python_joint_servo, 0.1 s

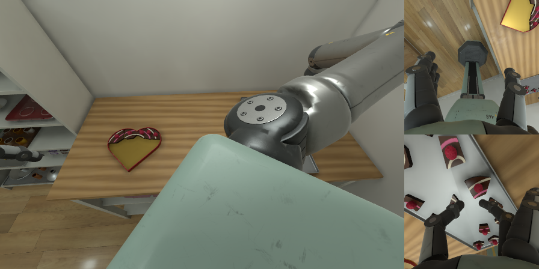R joints 65 128 -111 81 -52 22 -128, -27 -758 873, 0 2 -100, -100 9 0, 28, tips 0 -24 145, 23 100 132, 0 22 146, -23 103 129. L joints 147 19 -109 110 -71 51 -89, 408 48 1226, 0 0 -100, 0 -100 0, 126, tips 0 76 145, 23 -74 147, 0 -74 147, -23 -74 147. Torso joints 748. Base. Head -60 54. Camera 88 -66 1464, 29 -50 -81, -87 -50 0
right.servo_j([1.137, 2.236, -1.934, 1.416, -0.912, 0.379, -2.232])
right.gripper.move(0.028)
right.move_thumb(0.000, -0.024, 0.145)
right.move_index(0.023, 0.100, 0.132)
right.move_middle(0.000, 0.022, 0.146)
right.move_ring(-0.023, 0.103, 0.129)
left.servo_j([2.567, 0.327, -1.900, 1.928, -1.242, 0.885, -1.549])
left.gripper.move(0.126)
left.move_thumb(0.000, 0.076, 0.145)
left.move_index(0.023, -0.074, 0.147)
left.move_middle(0.000, -0.074, 0.147)
left.move_ring(-0.023, -0.074, 0.147)
torso.move(0.748)
base.move(0.000, 0.000, 0.000)
head.move(-1.050, 0.949)

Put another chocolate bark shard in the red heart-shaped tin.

right.servo_j([1.138, 2.206, -1.995, 1.342, -0.865, 0.419, -2.313])
right.move_index(0.023, 0.104, 0.128)
head.move(-1.047, 0.949)
